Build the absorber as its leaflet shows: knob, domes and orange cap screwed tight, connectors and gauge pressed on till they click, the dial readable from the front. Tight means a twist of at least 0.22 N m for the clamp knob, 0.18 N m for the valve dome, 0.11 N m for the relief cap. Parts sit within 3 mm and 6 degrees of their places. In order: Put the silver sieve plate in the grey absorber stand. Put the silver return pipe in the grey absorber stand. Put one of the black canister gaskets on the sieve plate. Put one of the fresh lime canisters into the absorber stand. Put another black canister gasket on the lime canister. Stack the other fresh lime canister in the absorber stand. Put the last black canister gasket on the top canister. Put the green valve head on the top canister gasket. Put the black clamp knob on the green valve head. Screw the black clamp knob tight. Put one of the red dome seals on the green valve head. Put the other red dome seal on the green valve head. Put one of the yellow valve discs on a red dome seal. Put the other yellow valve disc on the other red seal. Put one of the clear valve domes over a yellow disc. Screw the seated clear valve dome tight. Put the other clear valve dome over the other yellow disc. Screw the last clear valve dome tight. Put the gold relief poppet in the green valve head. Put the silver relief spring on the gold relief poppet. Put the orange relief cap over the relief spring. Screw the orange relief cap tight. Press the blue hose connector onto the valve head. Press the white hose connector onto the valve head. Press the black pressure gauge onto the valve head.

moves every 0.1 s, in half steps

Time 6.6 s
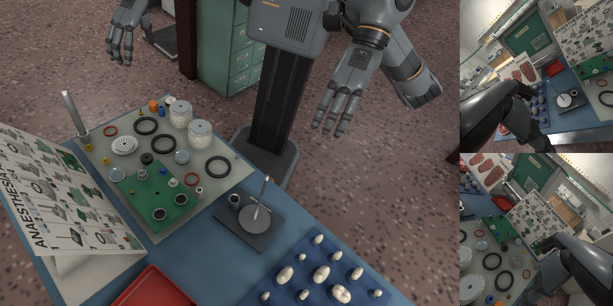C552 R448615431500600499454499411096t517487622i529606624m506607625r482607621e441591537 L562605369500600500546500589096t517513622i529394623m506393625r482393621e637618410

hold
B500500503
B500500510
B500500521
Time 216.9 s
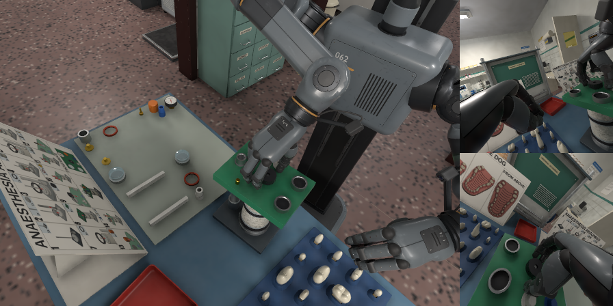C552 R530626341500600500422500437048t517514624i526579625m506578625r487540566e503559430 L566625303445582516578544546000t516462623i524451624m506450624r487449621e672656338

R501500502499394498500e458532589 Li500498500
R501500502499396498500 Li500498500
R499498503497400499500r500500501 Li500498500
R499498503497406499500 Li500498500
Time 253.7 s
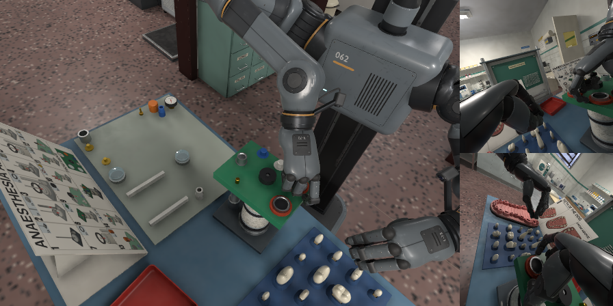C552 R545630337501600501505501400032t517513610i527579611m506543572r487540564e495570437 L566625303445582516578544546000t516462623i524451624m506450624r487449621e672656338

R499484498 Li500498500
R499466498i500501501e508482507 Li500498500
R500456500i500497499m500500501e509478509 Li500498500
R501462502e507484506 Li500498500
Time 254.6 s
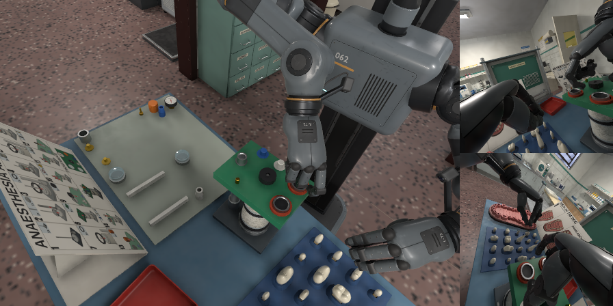C552 R545621336501600501505501400032t518513610i527580611m506544575r487540566e497566438 L566626303445582516578544546000t516462623i524451624m506450624r487449621e672656338

Li500498500
Rt500498504i500504505m500500505 Li500498500
Rt499491510i501513511m500504522 Li500498500
Rt499481512i502521512m500527542 Li500498500
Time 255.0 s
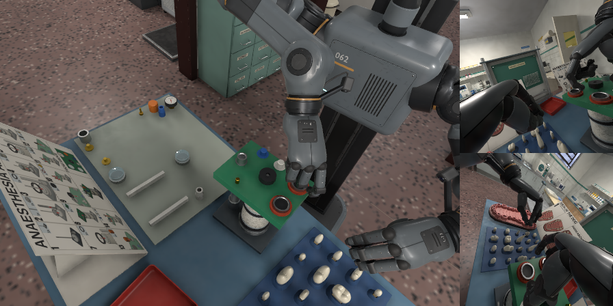C552 R545621337501600501505501400034t517512612i527582614m506543578r487540566e497566439 L566626303445582516578544546000t516462623i524451624m506450624r487449621e672656338

Rt500478508i502520507m500552544 Li500498500
Ri501511502m500559527 Li500498500
Rm500536508 Li500498500
Ri500502500m500519499 Li500498500
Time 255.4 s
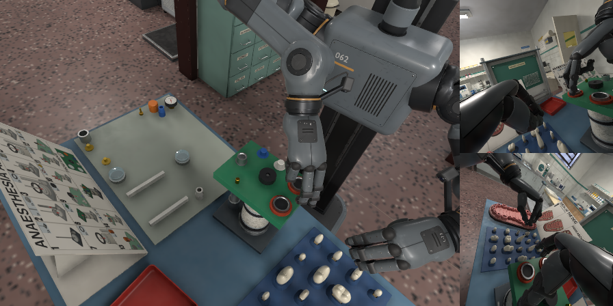C552 R545621337501600501505501400096t517489622i529604624m506601625r487540566e497566439 L566626303445582516578544546000t516462623i524451624m506450624r487449621e672656338

Rt500498499 Li500498500
Rt500498500 Li500498500
R500498500 Li500498500
R500486500 Li500498500
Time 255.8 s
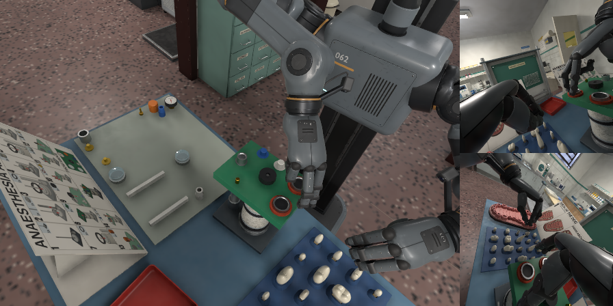C552 R545621337501600501505501400096t517487622i529604624m506607624r487540566e497566439 L566626303445582516578544546000t516462623i524451624m506450624r487449621e672656338

R496474502t500511502i500497501m500496500 Li500498500
R484464508500502500500t500516502i499491501m500491500 Li500498500
R465464514500504500500t500517501i499489500m500488500 Li500498500
R437484525500508500500t500512500i499490499m500488500 Li500498500
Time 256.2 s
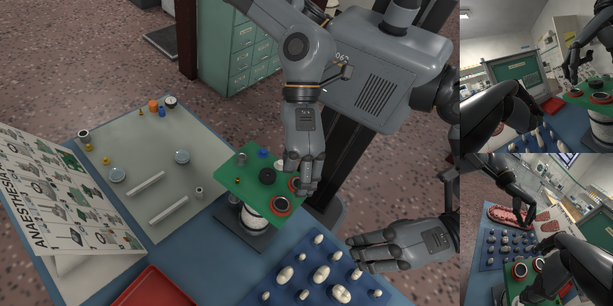C552 R542614338501600501504501400080t517501624i528595625m506599624r487540566e497564442 L566626303445582516577544546000t516462623i524451624m506450624r487449621e672656338

R412508535498512501500t500512500i499491499m500488500e489514565 Li500498500
R403520539498512501500t500514500i499488500m500488500e491518570 Li500498500
R406520540500510500500t500517500i499487500m500488500e494520567 Li500498500
R406520540500512500500t500513500i499487500m500488500 Li500498500
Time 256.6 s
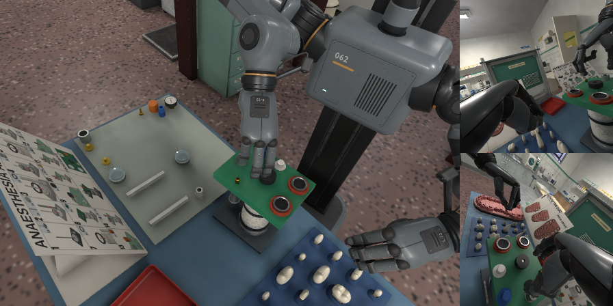C552 R522617346501600500495500400050t517517624i527582625m506584624r487540566e495568457 L566626303445582516578544546000t516462623i524451624m506450624r487449621e672656338

R405518538498512501500t500509500i499488500m500488500 Li500498500
R405520538498512501500t500501500i499490500m500488500
R405524538501512502500t500501500i500495500m500495500
R407528537501512502500t500501500i500497500m500495500
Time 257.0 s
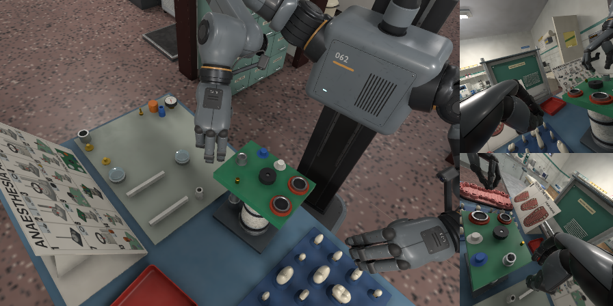C552 R501622355501600499486499401030t517524624i526569625m506571624r487540566e495573470 L566625303445582516578544546000t516462623i524451624m506450624r487449621e672656338

R409528536498512501500m500499500
R409532536498512501500t500506498i500497499m500497499r500501498 Li500498500
R410536538500512500500t500501500i500499500m500499500r500501500
R410540538501512502500t500504499i500498499m500498499r500500499
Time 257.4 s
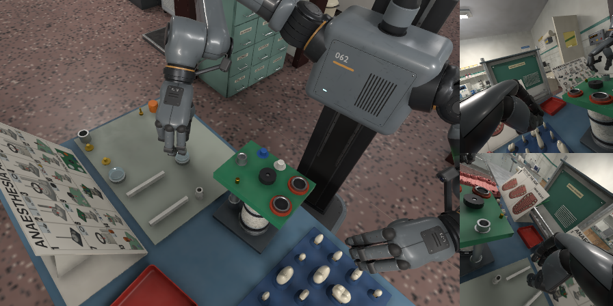C552 R481629363501600498477498403024t517528623i525567624m506568624r487541565e496577477 L566626303445582516578544546000t516462623i524451624m506450624r487449621e672656338

R411544536499512503500t500497501i500502501m500501501r500500501e505506515
R414546534498512501500i500501500m500500501
R414546534498512501500m500500501r500500501
R415550536499512503500t500499500
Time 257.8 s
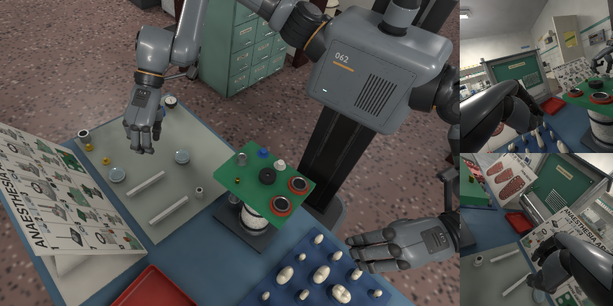C552 R461639371500600497469497405026t517526624i525568624m506569625r487541566e497579480 L566626303445582516578544546000t516462623i524451624m506450624r487449621e672656338

R415552536499512503500
R417552535498512501500
R418552532498512501500
R418552532499512503500
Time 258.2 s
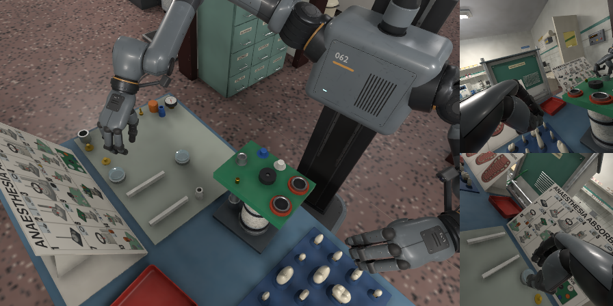C552 R445649378499600496461496408026t517525623i525568624m506568625r487540566e495582478 L566626303445582516578544546000t516462623i524451624m506450624r487449621e672656338

R417552535501512502500
R422550532500512500500e488510475
R431542528498510501500 Li500498500
R452528520499508503500
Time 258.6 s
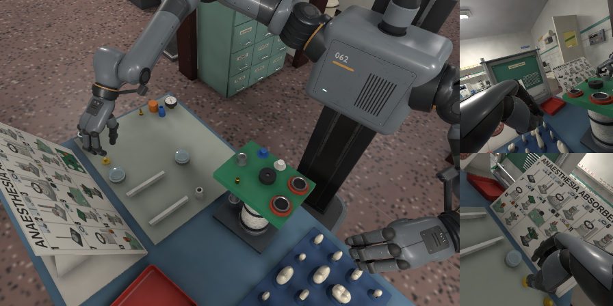C552 R426661385499600496453496412026t517525623i525568624m506568625r487540567e492585473 L566626303445582516578544546000t516462623i524451624m506450624r487449621e672656338

R473518513
R487506506
hold
R500500500
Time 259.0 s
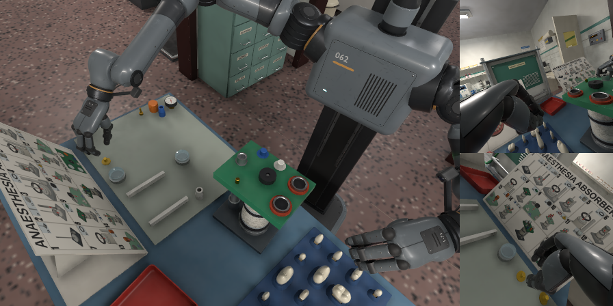C552 R422663387498600496451496413026t517525623i525568624m506568625r487540567e491586472 L566626303445582516578544546000t516462623i524451624m506450624r487449621e672656338

hold
hold
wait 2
R500506500
R500518500
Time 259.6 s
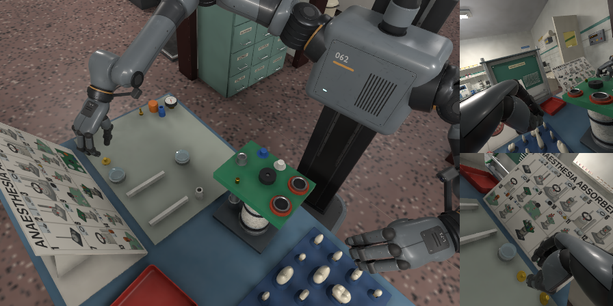C552 R422665387498600496451496413026t517525623i525568624m506568625r487540567e491587471 L566626303445582516578544546000t516462623i524451624m506450624r487449621e672656338

R500532500
R500540500
R503542501
R502536499
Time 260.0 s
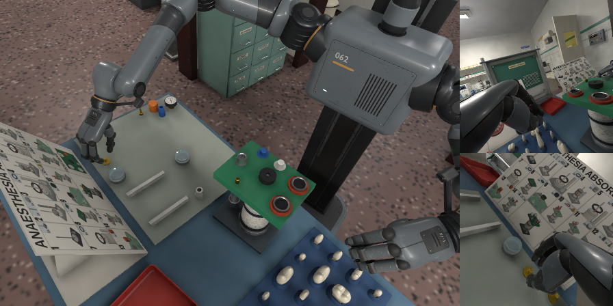C552 R422673387498600496451496413026t517525623i525568624m506568625r487540567e490589470 L566626303445582516578544546000t516462623i524451624m506450624r487449621e672656338

R500528500
R500518500
hold
hold
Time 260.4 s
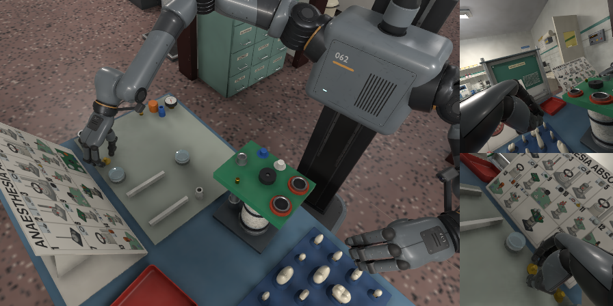C552 R422676387498600496451496413026t517525623i525568624m506568625r487540567e490591468 L566626303445582516578544546000t516462623i524451624m506450624r487449621e672656338

hold
Rt500505500i500497500m500494499
hold
R500500500i500497500m500495500
Rt500504500i500497500m500496500
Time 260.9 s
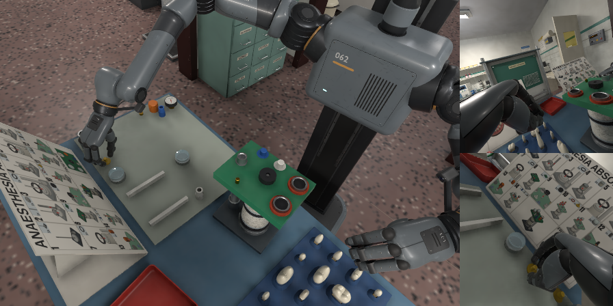C552 R422676387498600496451496413017t517530623i525565624m506562624r487540567e490591468 L566626303445582516578544546000t516462623i524451624m506450624r487449621e672656338

Rt500503500i500497500m500496500
Rt500504500i500497500m500495500
Rt500504500i500496500m500495500
Rt499504500m500495500
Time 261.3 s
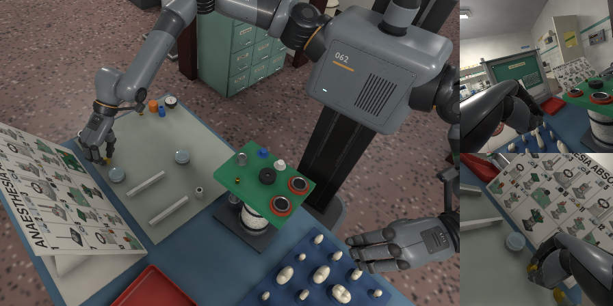C552 R422676387498600496451496413008t517534623i525561624m506557625r487540567e490591468 L566626303445582516578544546000t516462623i524451624m506450624r487449621e672656338

Rt499504500i500496500m500495500
Rt500504500i500496500m500495500
Rt500504500i500496500
Rt500501500i500501500m500499500 Li500497500
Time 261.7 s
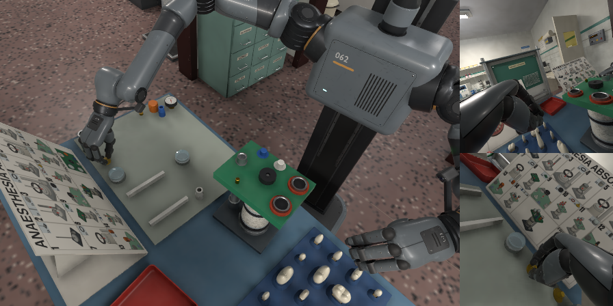C552 R422676387498600496451496413002t517537624i525558625m506552625r487540567e490591468 L566626303445582516578544546000t516462623i524451624m506450624r487449621e672656338

Rt501504498i500499499m500499499r500500499 Li500497500
Rt501506498i500498499m500498499r500500497 Li500497500
R500496500i500497499m500498498 Li500498500
R500488500t500505499i500496499m500498499r500500497 Li500498500
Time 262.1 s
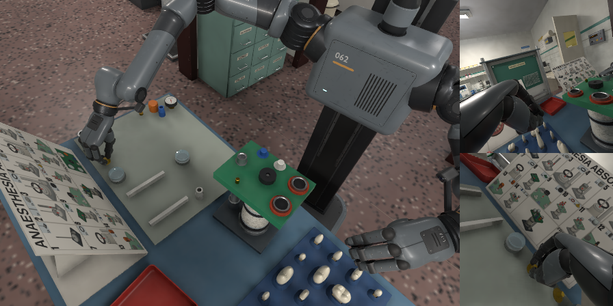C552 R422676387498600496451496413000t517539623i525560624m506551624r487540564e490591469 L566626303445582516578544546000t516462623i524451624m506450624r487449621e672656338

R500474500t500504499r500500497 Li500498500
R500460500t500502499m500500501 Li500498500
R502460499r500501498
R502468499t501503499r500501498
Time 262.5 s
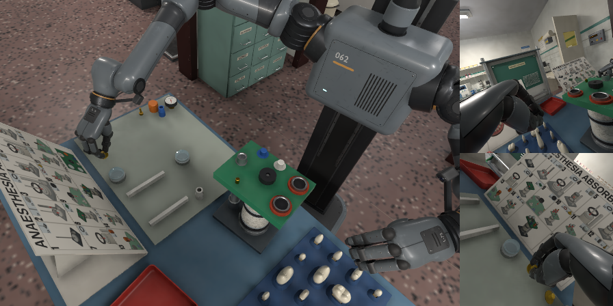C552 R423668387498600496451496413000t516538623i525559624m506551624r487541561e491589471 L566626303445582516578544546000t516462623i524451624m506450624r487449621e672656338

R500480500r500501499
hold
R500498500
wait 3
R502498499
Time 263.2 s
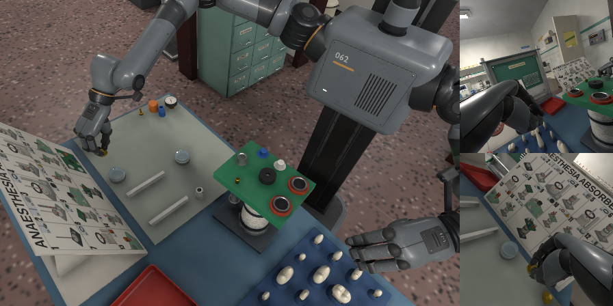C552 R423666387498600496451496413000t516539623i525559624m506551624r487542560e491588471 L566626303445582516578544546000t516462623i524451624m506450624r487449621e672656338

R509494496
R519486489e504488505
R539474479e507482510
R558462468500502500500e510480517
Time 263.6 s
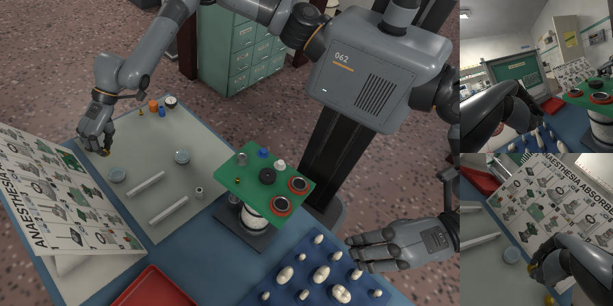C552 R427663384498600496451496413000t516539623i525559624m506551624r487542560e492585473 L566626303445582516578544546000t516462623i524451624m506450624r487449621e672656338

R571454462e511482519
R576450460t501504499e510484517
R578450459t501505499i500496499m500500499r500500499e509488514
R580450458e508486507
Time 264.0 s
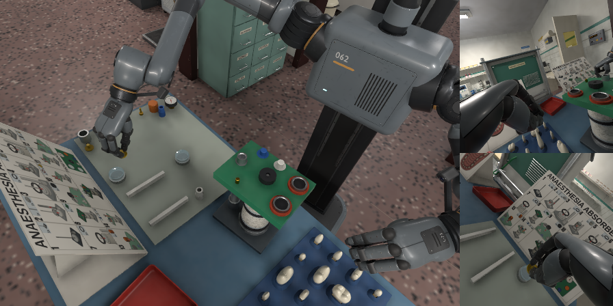C552 R443653376497600496450495413000t516539623i525559624m506551624r487542560e494582477 L566626303445582516578544546000t516462623i524451624m506450624r487449621e672656338

R580448458r500500498
R579448456m500499500
R577450457500502500500
R577450457
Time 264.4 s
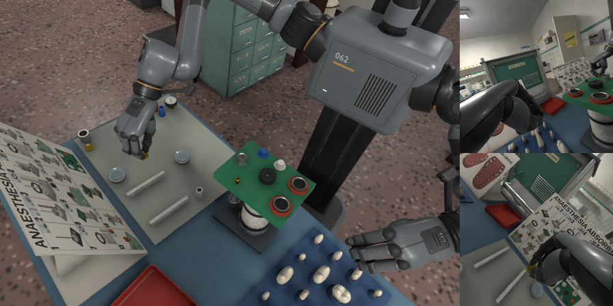C552 R460642366497600496450495414000t516539623i525559625m506551624r487542558e495579476 L566626303445582516578544546000t516462623i524451624m506450624r487449621e672656338

R578450459
R578450459
R580450458
R579448456e496476464
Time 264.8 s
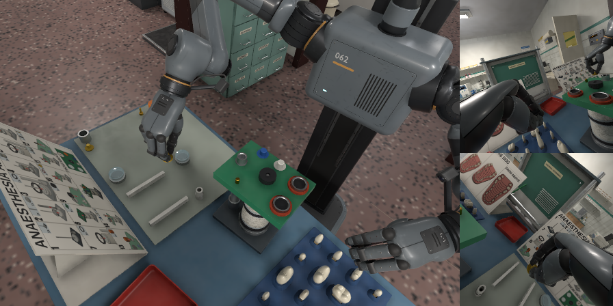C552 R477631357497600496449495414000t516539623i525559625m506551624r487542558e494577471 L566626303445582516578544546000t516462623i524451624m506450624r487449621e672656338

R579450456e498474459
R580452458499502498500i500495499r500501500e500474453
R581458457
R582462454500500500500 Li500497500
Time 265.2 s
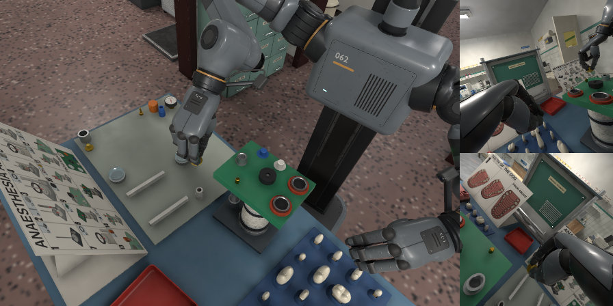C552 R495620347498600496448495414000t516539623i525559625m506551624r487542558e494571461 L566626303445582516578544546000t516462623i524451624m506450624r487449621e672656338

R586470453 Li500497500
R588478452t501506498i500495498 Li500498500
R590486451500502500500e513474425 Li500498500
R590492451 Li500498500
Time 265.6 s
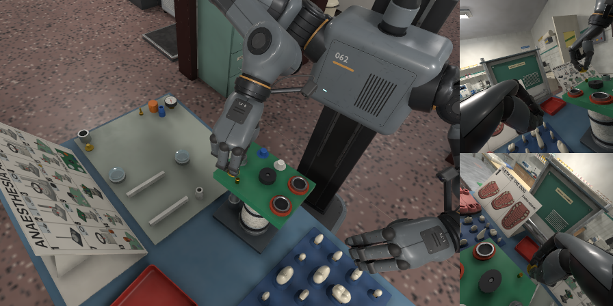C552 R514615337497600496448495415000t516539623i525558625m506551624r487542558e495566446 L566626303445582516578544546000t516462623i524451624m506450624r487449621e672656338

R590496451
R587500455
R572512461e525490435
R552524473e519496451
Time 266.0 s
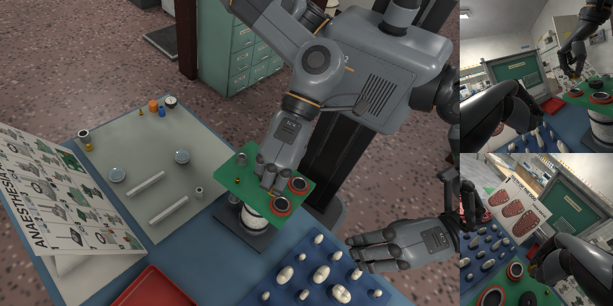C552 R532616327497600496448495415000t516539623i525558625m506551624r487542558e500563430 L566626303445582516578544546000t516462623i524451624m506450624r487449621e672656338

R527528487
R507526497t501504499m500500501
R498516501r500499501
R499506503
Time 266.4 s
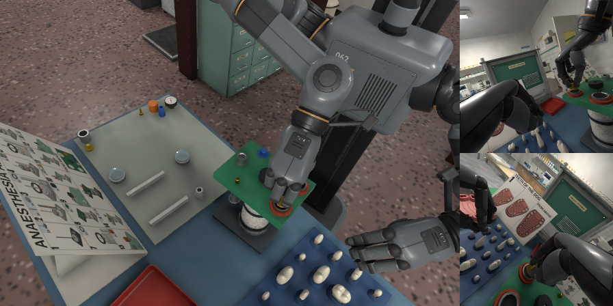C552 R536621325497600496448495415000t516539623i525558625m506551625r487542558e501565426 L566626303445582516578544546000t516462623i524451624m506450624r487449621e672656338

Ri500496499r500499502
hold
hold
hold
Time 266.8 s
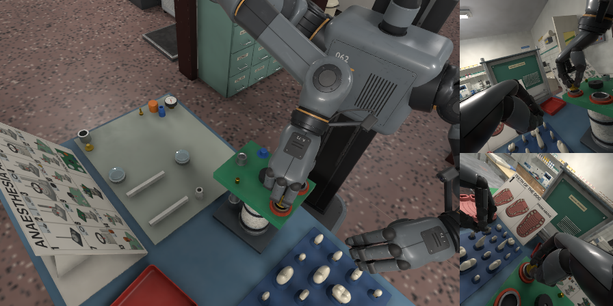C552 R536621325497600496448495415000t516539623i525558625m506551625r487541560e501565426 L566626303445582516578544546000t516462623i524451624m506450624r487449621e672656338

R500506500497500499500
R503510501t501503499i500497499
R501512502497500499500t500501500i500499500
R500512500t500499500i500501500m500501500
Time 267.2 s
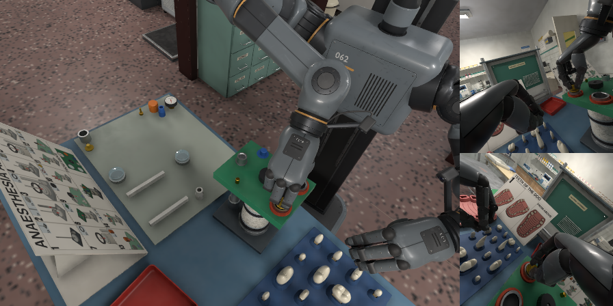C552 R536623325498600494448494415000t516538623i525559625m506551625r487541560e500566426 L566626303445582516578544546000t516462623i524451624m506450624r487449621e672656338

R500508500t500499500i500501500m500502500
R500504500t500498500i500502500m500503500
Rt500497500i500503500m500504500
Rt500493500i501506500m500508500r500500501
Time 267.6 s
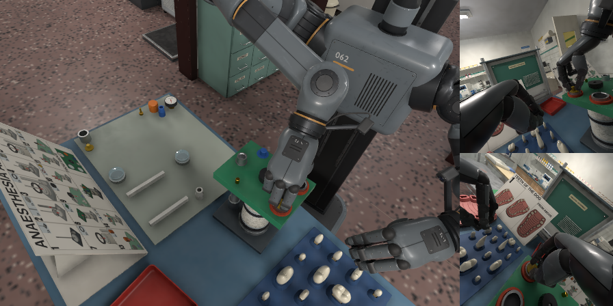C552 R536623325498600494448494415003t516538623i525561625m506553625r487541560e500566426 L566625303445582516578544546000t516462623i524451624m506450624r487449621e672656338

Rt501488500i501509499m500515500r500499503
Rt501487500i500505500m500511500r500499505
Rt501494500i500501500m500506500
R500496500t500500501i500497500r500500503
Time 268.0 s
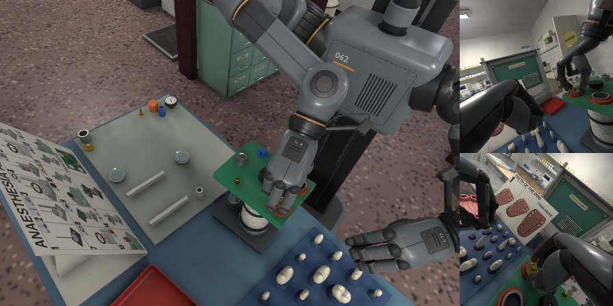C552 R536624325498600494448494415024t517526623i525568625m506565625r487540564e500566426 L566626303445582516578544546000t516462623i524451624m506450624r487449621e672656338

R500484500t500503500r500500502
R495470503t500499500i500501500m500503500
R483462510
R464464522
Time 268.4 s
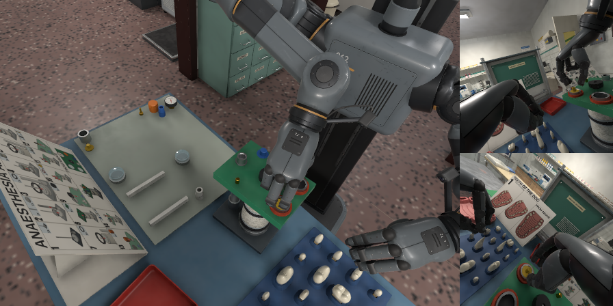C552 R534618326498600494448494415025t517526623i525567625m506567625r487540566e500565428 L566626303445582516577544546000t516462623i524451624m506450624r487449621e672656338

R436486537t500499500i500501500e482500561
R415508549502502499500e477510577
R408518554e478518579
R409518552e482520579
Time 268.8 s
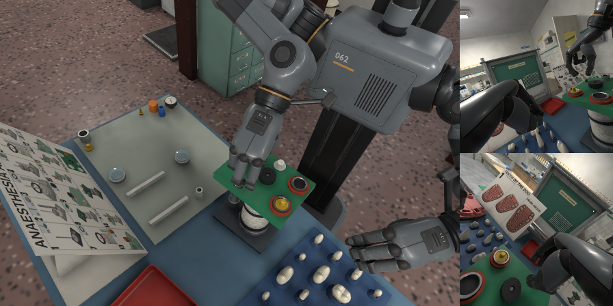C552 R518618336498600494447494415026t517525623i525568625m506568625r487540566e495567444 L566626303445582516578544546000t516462623i524451624m506450624r487449621e672656338

R409518552
R409518552
R409518552501502502500
R409518552
